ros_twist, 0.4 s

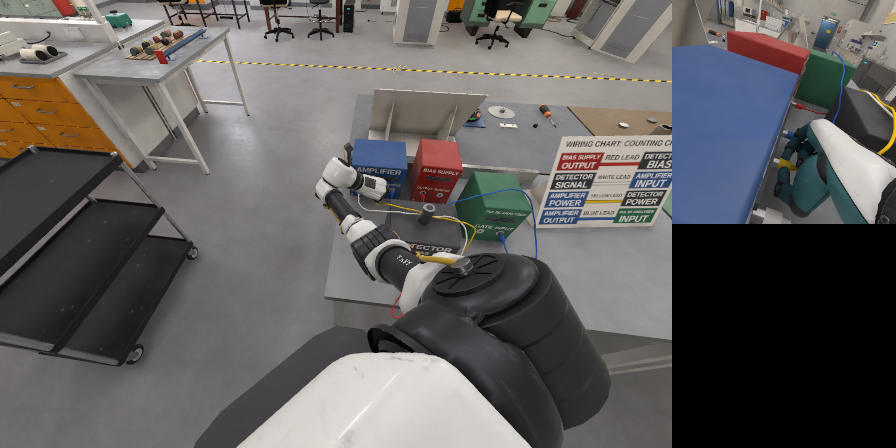R 455 -554 905, 16 -38 -91, -74 -66 14, 1, tips 16 34 106, 19 56 109, 7 45 63, -10 43 55, -22 42 51. Base. Head -38 52. Camera 48 -49 1537, 48 -38 -79, -62 -79 0

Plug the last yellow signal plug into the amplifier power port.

twist: {linear: {x: -0.012, y: 0.014, z: -0.005}, angular: {x: 0.00, y: 0.00, z: 0.00}}
gripper: {position: 0.000}
thumb: {thumb_x: 0.000, thumb_y: 0.000, thumb_z: 0.000}
index: {index_x: 0.000, index_y: 0.000, index_z: 0.000}
middle: {middle_x: 0.000, middle_y: 0.000, middle_z: 0.000}
ring: {ring_x: 0.000, ring_y: 0.000, ring_z: 0.000}
little: {little_x: 0.000, little_y: 0.000, little_z: 0.000}
cmd_vel: {linear: {x: 0.000, y: 0.000}, angular: {z: 0.000}}
head: {pan: 0.00, tilt: 0.00}
